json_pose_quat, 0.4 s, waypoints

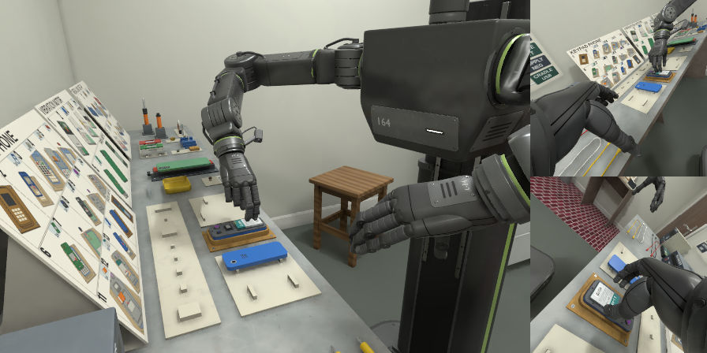R 414 -144 50, 0 2 -100, 17 99 2, 41, tips 13 13 104, 20 66 106, 5 66 105, -9 35 55, -18 33 50. L 388 200 136, -9 -41 -91, -76 62 -21, 81, tips 13 10 103, 18 -89 104, 3 -90 105, -11 -90 102, -24 -88 86. Base. Camera 704 434 353, -47 -81 -34, -86 51 -3
{"right": {"position": [0.414, -0.144, 0.050], "rotation": [0.000, 0.086, 0.996, 0.011], "gripper": 0.041, "thumb": [0.013, 0.013, 0.104], "index": [0.020, 0.066, 0.106], "middle": [0.005, 0.066, 0.105], "ring": [-0.009, 0.035, 0.055], "little": [-0.018, 0.033, 0.050]}, "left": {"position": [0.388, 0.200, 0.136], "rotation": [0.129, 0.400, -0.890, 0.174], "gripper": 0.081, "thumb": [0.013, 0.010, 0.103], "index": [0.018, -0.089, 0.104], "middle": [0.003, -0.090, 0.105], "ring": [-0.011, -0.090, 0.102], "little": [-0.024, -0.088, 0.086]}, "base": [0.000, 0.000, 0.000]}

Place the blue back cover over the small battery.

{"right": {"position": [0.417, -0.135, 0.053], "gripper": 0.048, "thumb": [0.013, 0.007, 0.104], "index": [0.020, 0.071, 0.106], "middle": [0.005, 0.071, 0.105], "ring": [-0.009, 0.034, 0.055], "little": [-0.018, 0.032, 0.050]}, "left": {"position": [0.389, 0.200, 0.136]}}
